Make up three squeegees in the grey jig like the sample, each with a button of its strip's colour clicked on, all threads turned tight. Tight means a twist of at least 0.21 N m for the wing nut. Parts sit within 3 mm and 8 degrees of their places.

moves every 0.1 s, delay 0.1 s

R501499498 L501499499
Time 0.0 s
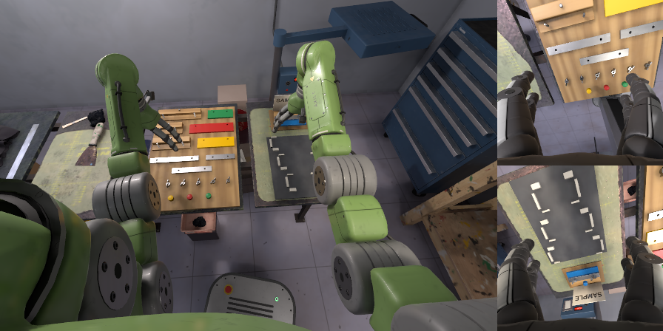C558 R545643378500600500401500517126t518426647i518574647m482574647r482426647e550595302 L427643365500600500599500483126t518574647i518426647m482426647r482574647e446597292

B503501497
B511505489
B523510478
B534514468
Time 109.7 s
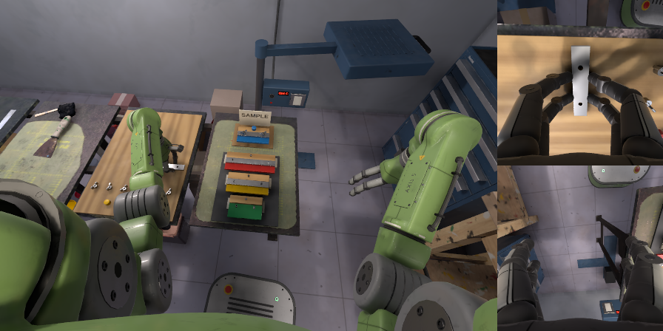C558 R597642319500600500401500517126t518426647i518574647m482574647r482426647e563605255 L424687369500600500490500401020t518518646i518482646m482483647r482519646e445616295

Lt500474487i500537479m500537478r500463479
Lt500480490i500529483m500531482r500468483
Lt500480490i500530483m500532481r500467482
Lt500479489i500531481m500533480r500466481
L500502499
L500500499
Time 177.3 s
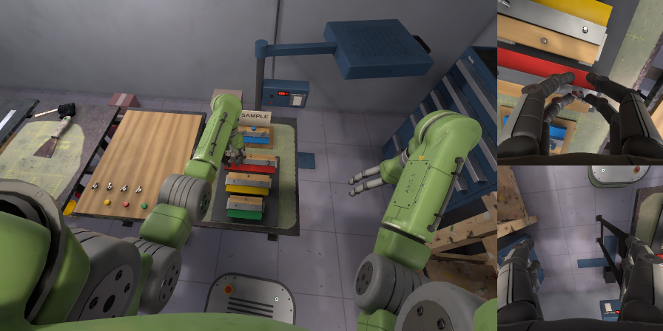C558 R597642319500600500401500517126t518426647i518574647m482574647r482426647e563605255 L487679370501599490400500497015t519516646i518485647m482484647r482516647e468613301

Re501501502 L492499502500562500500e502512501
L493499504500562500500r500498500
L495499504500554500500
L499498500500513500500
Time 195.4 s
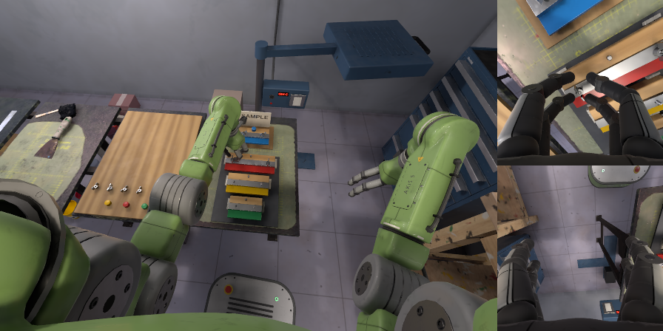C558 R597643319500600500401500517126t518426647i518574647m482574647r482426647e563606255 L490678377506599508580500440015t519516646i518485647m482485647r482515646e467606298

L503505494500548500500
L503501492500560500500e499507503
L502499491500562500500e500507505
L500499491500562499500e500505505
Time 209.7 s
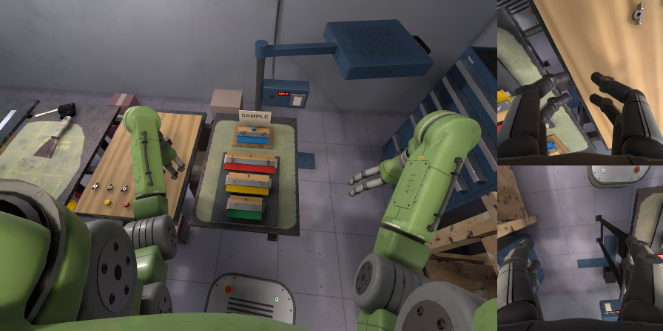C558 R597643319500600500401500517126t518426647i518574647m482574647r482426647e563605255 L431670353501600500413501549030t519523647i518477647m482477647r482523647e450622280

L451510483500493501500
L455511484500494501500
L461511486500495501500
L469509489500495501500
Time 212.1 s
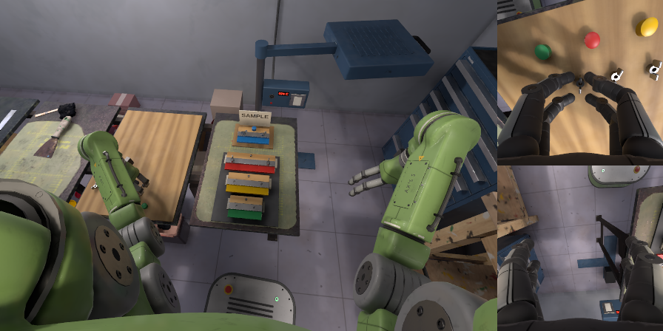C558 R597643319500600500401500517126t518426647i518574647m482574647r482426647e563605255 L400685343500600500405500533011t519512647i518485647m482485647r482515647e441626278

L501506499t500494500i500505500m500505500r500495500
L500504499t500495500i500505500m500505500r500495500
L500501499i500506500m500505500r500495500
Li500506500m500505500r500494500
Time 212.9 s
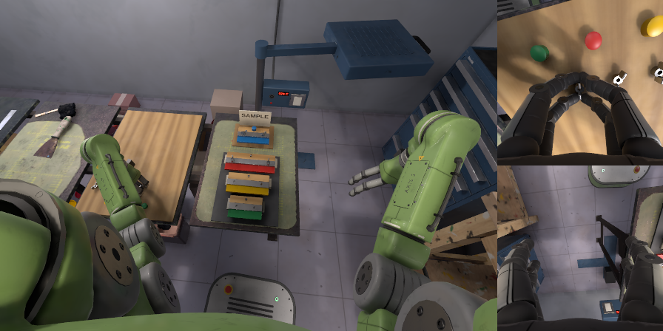C558 R597643319500600500401500517126t518426647i518574647m482574647r482426647e563605255 L400687343500600500405500533000t519503647i518493646m482493647r482508647e441627278

L502478499500499500500i500511495m500511495
L508467499500496500500t499494497i500509496m500509496r500491496
L517463499500491500500t499494498i500508497m500508497r500492497e506491499
L533471500500482500500t499494497i500509496m500509496r500491496
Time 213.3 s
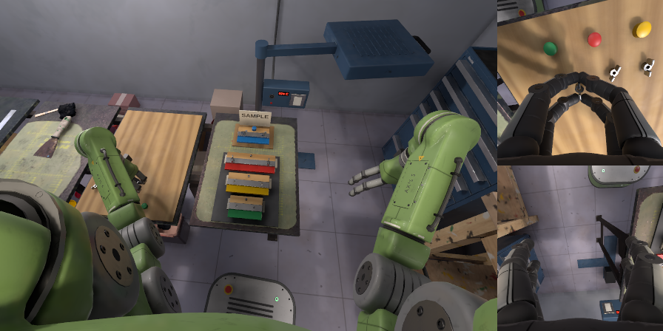C558 R597643319500600500401500517126t518426647i518574647m482574647r482426647e563605255 L402677343500600500404500529000t519503646i518493646m482493646r482508646e442625278

L547483501500472500500t500493497i500510495m500510495r500489495
L555492501499468499500i500511495m500511495
L556494501499467499500
L556497500500467499500
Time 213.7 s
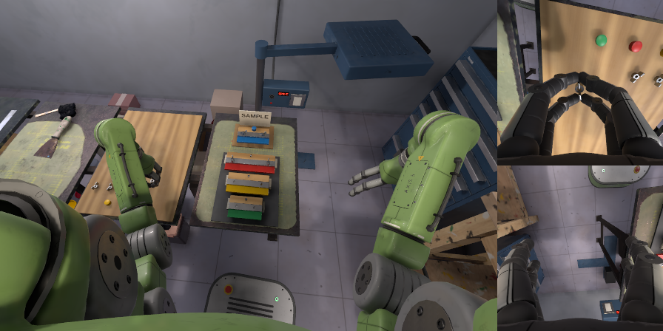C558 R597643319500600500401500517126t518426647i518574647m482574647r482426647e563605255 L420670344499600500400499491000t519503646i518492646m482493646r482508646e448622274

L555498500500467499500
L555498500500467499500
L556498500500467499500
L556499500500467499500
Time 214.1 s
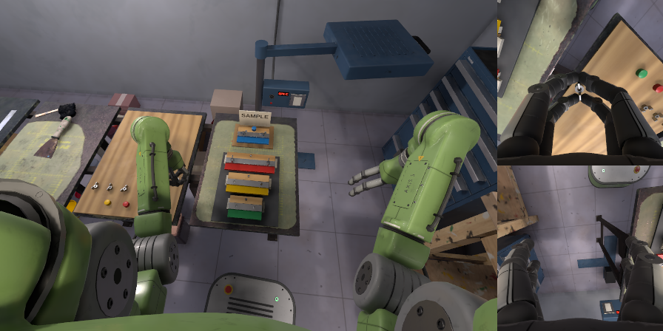C558 R597643319500600500401500517126t518426647i518574647m482574647r482426647e563605255 L443669344499600500415499447000t519503646i518492646m482493646r482508646e454618269

L556500500500467499500
L556501500500468499500
L556502500500468499500
L555503500501470499500e510497506
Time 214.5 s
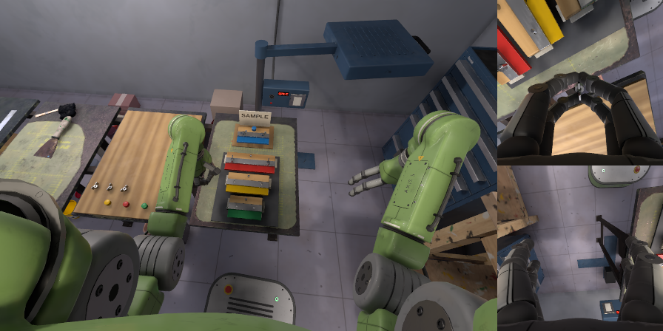C558 R597643319500600500401500517126t518426647i518574647m482574647r482426647e563605255 L466669345499600500448499415000t519503646i518492646m482493646r482508646e458614268

L555505500501472499500
L554507499500470499500
L554507500500467499500
L550507499500468499500
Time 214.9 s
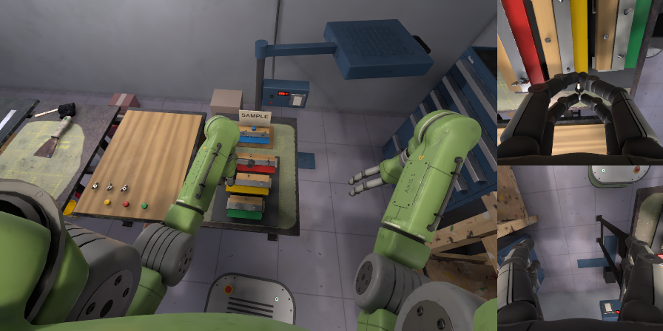C558 R597642319500600500401500517126t518426647i518574647m482574647r482426647e563605255 L488671345499600500488499401000t519503646i518492646m482493646r482508646e462612272

L544507499501471499500
L535506499501477499500
L526504499501483499500
L517502499500490499500
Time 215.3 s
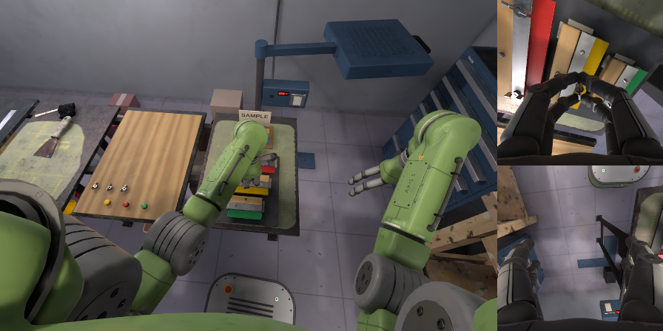C558 R597642319500600500401500517126t518426647i518574647m482574647r482426647e563605255 L505674345499600500526500403000t519503646i518492646m482493646r482508646e468610276

L509501499500494499500t500495497i500508496m500507497r500492496
L504500500
Lr500492497
hold
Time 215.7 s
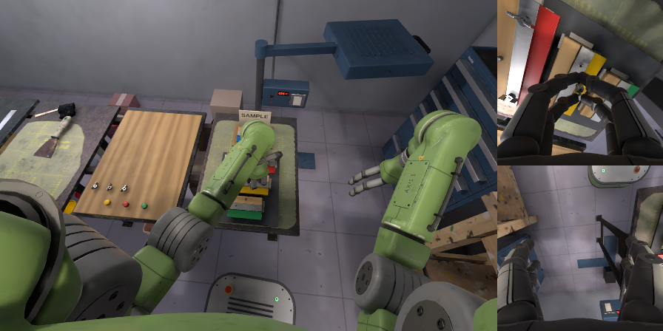C558 R597642319500600500401500517126t518426647i518574647m482574647r482426647e563605255 L509675345500600500534500406000t519503646i518493646m482493646r482508646e470609278

Li500508497
hold
hold
L499500499
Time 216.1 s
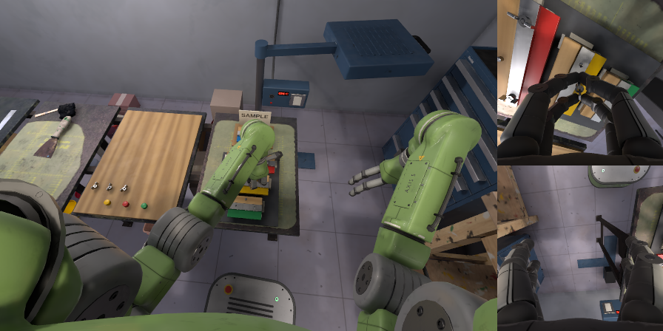C558 R597642319500600500401500517126t518426647i518574647m482574647r482426647e563605255 L509675345500600500533500406000t519503646i518493646m482493646r482508646e470609278

L498500499
hold
hold
hold
L507500501
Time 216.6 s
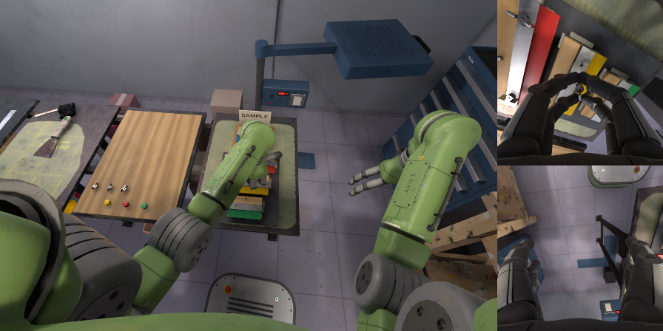C558 R597642319500600500401500517126t518426647i518574647m482574647r482426647e563605255 L508675345500600500533500406000t519504646i518492646m482493646r482508646e470609278

L514501503
L516502504
L513503503
L509503502
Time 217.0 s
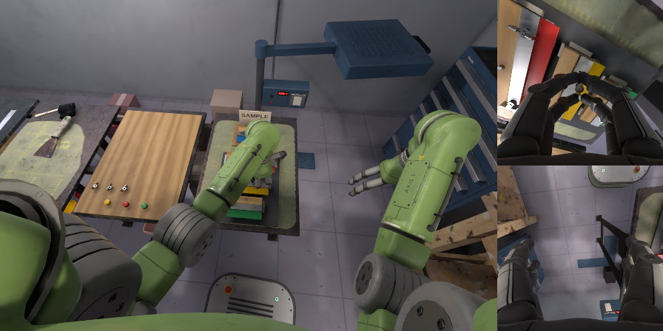C558 R597642319500600500401500517126t518426647i518574647m482574647r482426647e563605255 L513675346500600500533500406000t519504646i518492646m482493646r482508646e473609281

L506503501
L503504500
L501504499
L499503499
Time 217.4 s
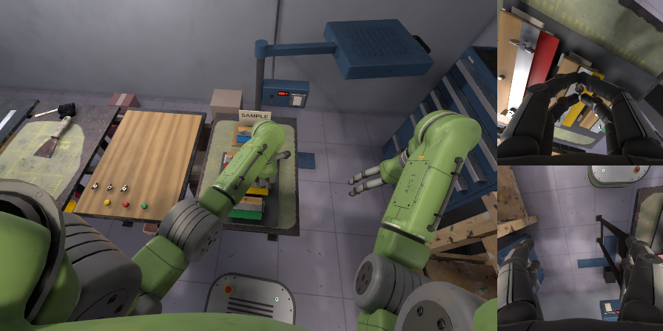C558 R597642319500600500401500517126t518426647i518574647m482574647r482426647e563605255 L516677347500600500533500406000t519504646i518492646m482493646r482508646e474609282

L498503499
L498504499
L499503499
hold
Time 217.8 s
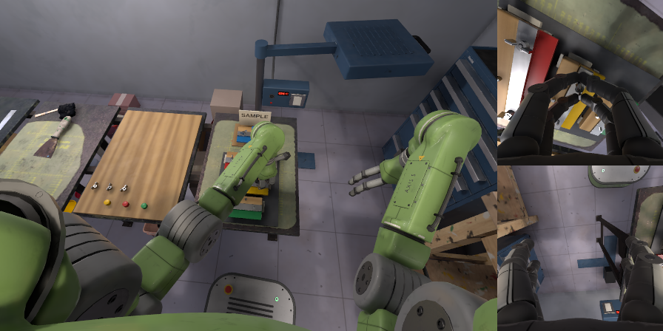C558 R597642319500600500401500517126t518426647i518574647m482574647r482426647e563605255 L516679347500600500533500406000t519504646i518492646m482493646r482508646e474610282

hold
hold
L499501499
L499503499
L499503499
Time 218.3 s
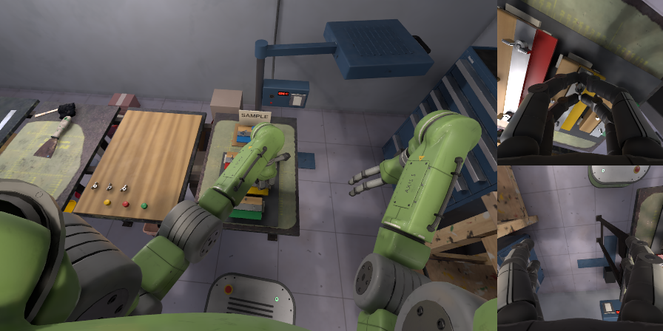C558 R597642319500600500401500517126t518426647i518574647m482574647r482426647e563605255 L516680347500600500533500406000t519504646i518492646m482493646r482508646e474610282

L499502499500504500500
L499502499500524500500t499494498i500508497m500508497r500491496
L499502499500546500500t499493497i500510496m500509496r500490495
L499502498500558500500i500512495m500510496r500488495
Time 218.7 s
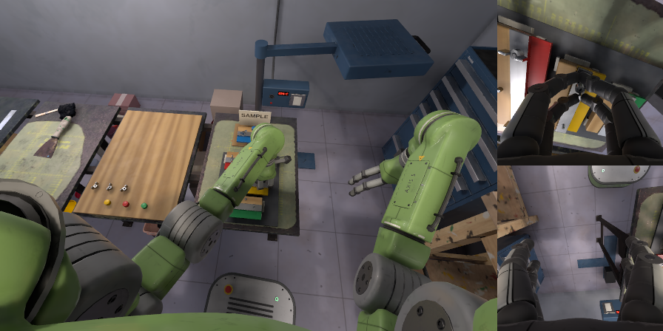C558 R597642319500600500401500517126t518426647i518574647m482574647r482426647e563605255 L516680347500600500512500401000t519503646i518492646m482493646r482508646e474611282

L499502498500560500500t500492496e499511498
L498502498500561500500
L498501499499561500500r500488495
L498501499499561500500
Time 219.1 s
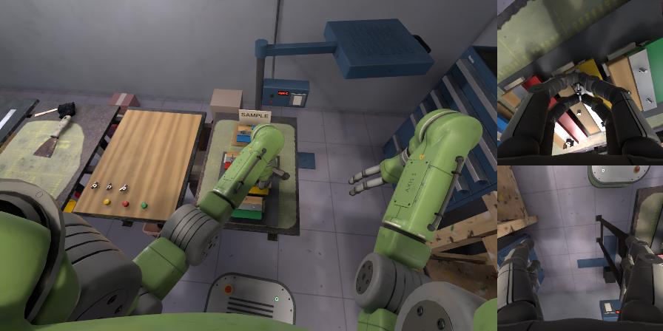C558 R597642320500600500401500517126t518426647i518574647m482574647r482426647e563605255 L516680347500600501433500426000t519503646i518492647m482494646r482509646e474614282

L498502499500561500500
L498502499500561500500
L498501499499561500500
L499502499499561500500
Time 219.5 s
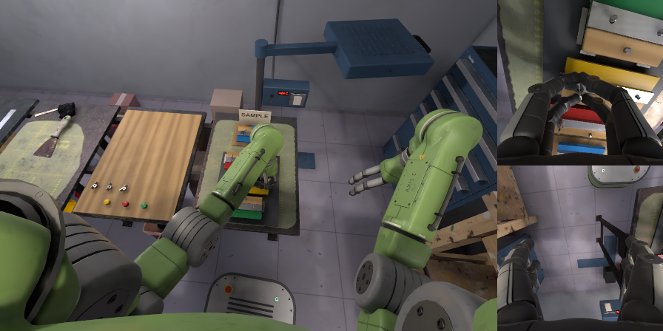C558 R597642319500600500401500517126t518426647i518574647m482574647r482426647e563605255 L515680347500600501400500502000t519503646i518492647m482494646r482509646e474617281

L499502499500562500500
L499501499500561500500
L499502499499561500500
L499502500499561500500
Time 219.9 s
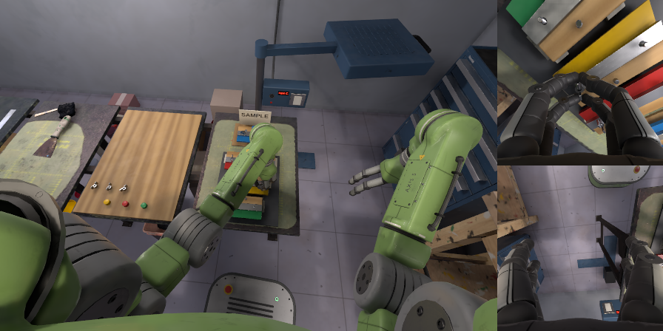C558 R597642319500600500401500517126t518426647i518574647m482574647r482426647e563605255 L515680347500600500437500578000t519503646i518492647m482494646r482509646e474620281

Re500499501 L499501500500557500500e501510502
L499501499500537500500
L499502498500515500500
hold
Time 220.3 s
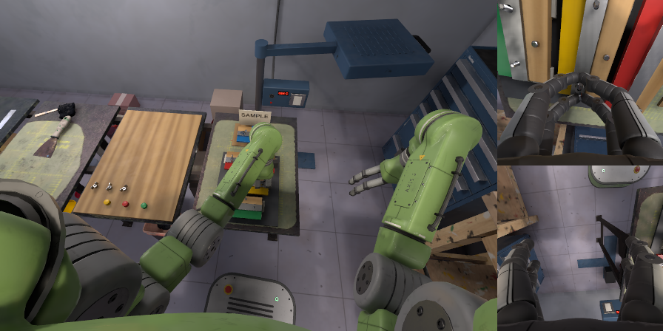C558 R597642319500600500401500517126t518426647i518574647m482574647r482426647e563605255 L515680347500600500497500600000t519503646i518492647m482494646r482509646e474623282

hold
L499501498i500512495m500509496
L499500499t500497498i500507496m500505497r500493497
L499499499t500506500i500499499m500497500r500501499
L499497499500496500500t500511500i500493500m500491501r500506500
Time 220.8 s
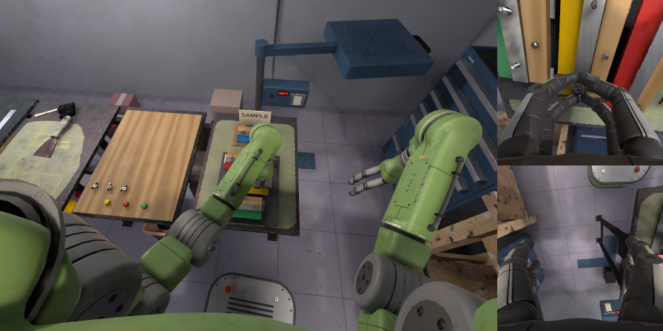C558 R597642319500600500401500517126t518426647i518574647m482574647r482426647e563605255 L515680347500600500497500600000t519504646i518492646m482493645r482509646e474623282

L500492498500475500500t500510500m500491501r500507500
L501488498500452501500i500494501
L500487497499441502500
L498490495498438502500i500499500m500499500r500500501
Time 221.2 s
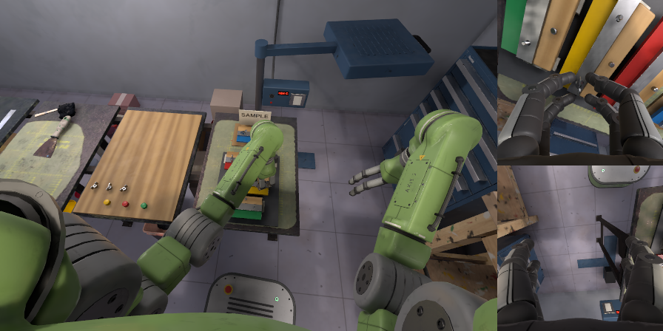C558 R597642319500600500401500517126t518426647i518574647m482574647r482426647e563605255 L515677347499600500454500589014t519515646i518485647m482485646r482516646e474621282

L498493494497438502500
L499497494496438502500
L502498494496437501500
L504499494496437500500
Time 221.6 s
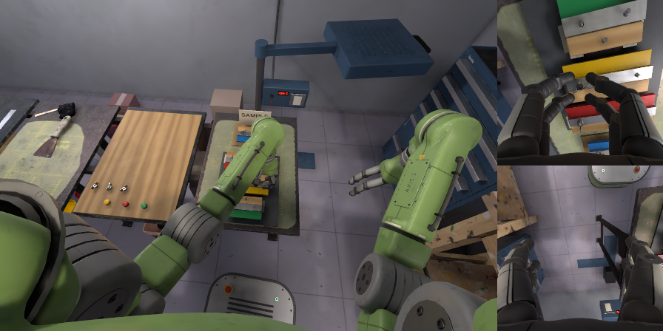C558 R597642319500600500401500517126t518426647i518574647m482574647r482426647e563605255 L515675344499600494402500521014t519515646i518485647m482484646r482515647e474615283

L506501496496438499500e499493502
L507503499497438499500e499497500
L506506503499437499500
L505509505500438500500
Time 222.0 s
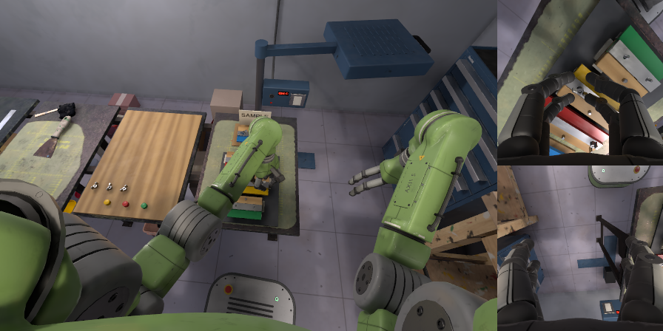C558 R597642319500600500401500517126t518426647i518574647m482574647r482426647e563605255 L518675344506599492423500436015t519515646i518485647m482484646r482515647e474612283

L504510505500438499500
L503511504500446499500r500503502
L502511499499487499500r500505503
L501510494499533499500r500507504
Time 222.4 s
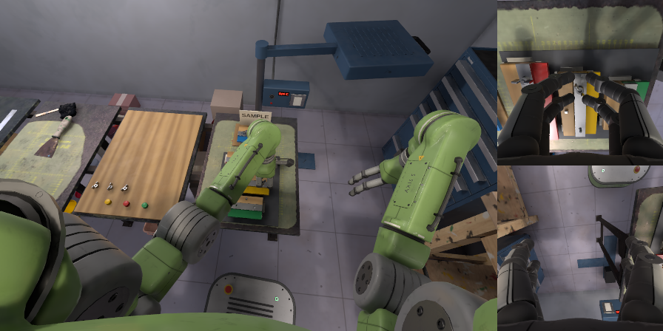C558 R597642320500600500401500517126t518426647i518574647m482574647r482426647e564605256 L519677347509600499490500400015t519515646i518484647m482484646r482510643e474610283

L499509492499558499500r500509505
L496509492499563499500r500509506
L494509493499564498500
L492510494499564498500r500508506
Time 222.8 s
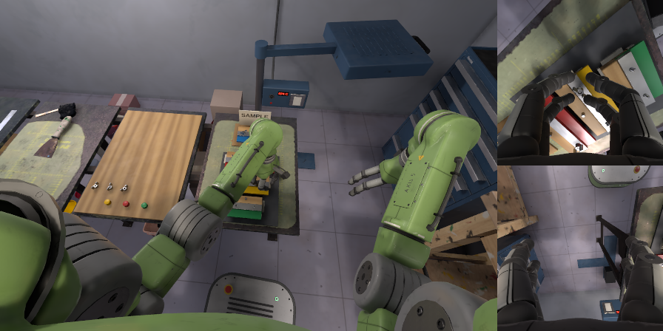C558 R597642320500600500401500517126t518426647i518574647m482574647r482426647e563605256 L518677345505600493424499435015t519515646i518484647m482484646r482513644e474611284

L490510495498564499500r500509507e501512502
Re500500500 L490510497498564500500e502514502
L490510499498564500500r500511507
L491511500498564500500r500513507
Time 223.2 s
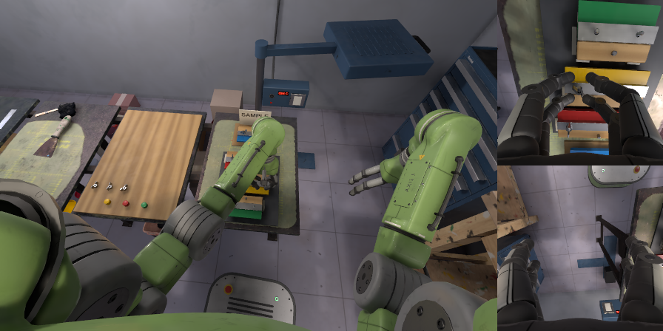C558 R597642320500600500401500517126t518426647i518574647m482574647r482426647e563605256 L515676344498600492402499519015t519515646i518484647m482484646r482511645e475614285

L492511502497564500500r500514507
L492511503497564501500r500516507
L493511504498565502500r500517507
L495511504498556502500r500518507
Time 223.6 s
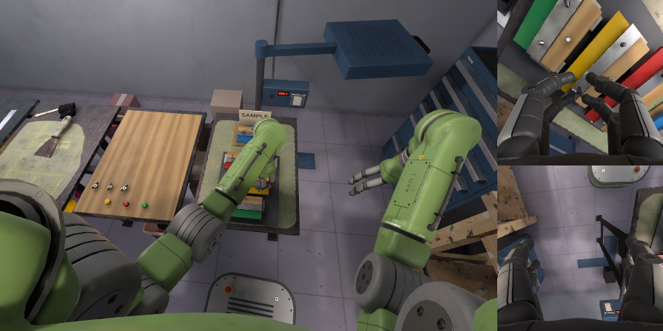C558 R597642320500600500401500517126t518426647i518574647m482574647r482426647e563605256 L512676346492600497453499588015t519515646i518484647m482484646r482510645e475618284

L497509499497515502500r500519507
L499507493497469501500r500520507
L501504490498444501500r500521507
L501502491498438501500r500522506
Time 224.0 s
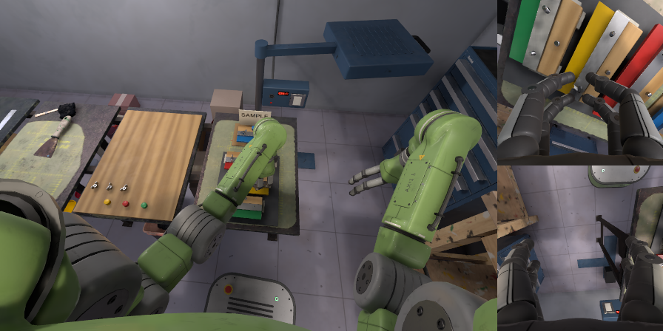C558 R597642320500600500401500517126t518426647i518574647m482574647r482426647e563605256 L512675346492600497454499589015t519515646i518484647m482484646r482512646e475619284

L503501493498437501500
L504500495498437501500r500520504e500490503
L507496497499437500500r500496498e499492502
L507495498499437500500r500486496
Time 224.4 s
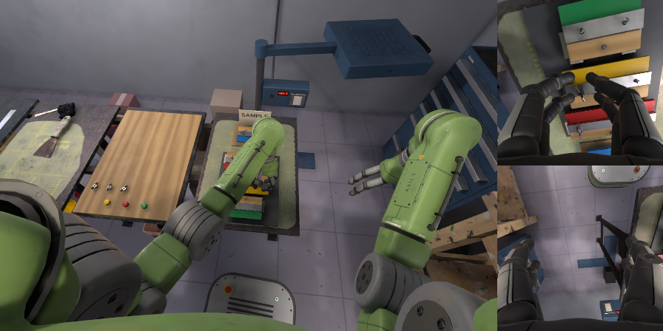C558 R597642319500600500401500517126t518426647i518574647m482574647r482426647e563605255 L515676343498599490402500520015t519515646i518484647m482484646r482532651e475614283

L507497500500438500500r500486496
L507499502500437500500
L506499504500437500500
L504499506500437500500
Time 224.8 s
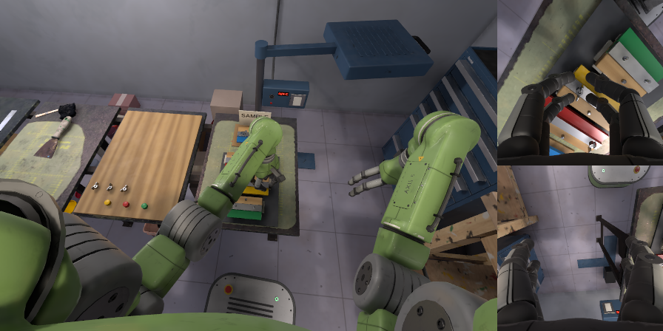C558 R597643319500600500401500517126t518426647i518574647m482574647r482426647e563606255 L518675344506599492424500436015t519515646i518484647m482484646r482517647e474611283

L503500507501438500500
L502500507501438499500
L500499507500438499500
L498499507500442500500
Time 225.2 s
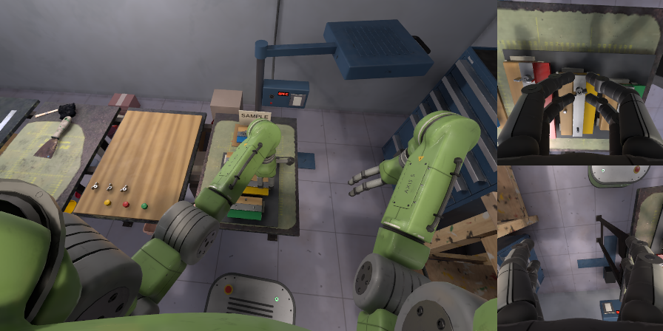C558 R597643319500600500401500517126t518426647i518574647m482574647r482426647e563606255 L520675347511599500502500400015t519515646i518484647m482484646r482516647e473609281

L498500504500462500500
L499500501501485500500
L499499500
hold
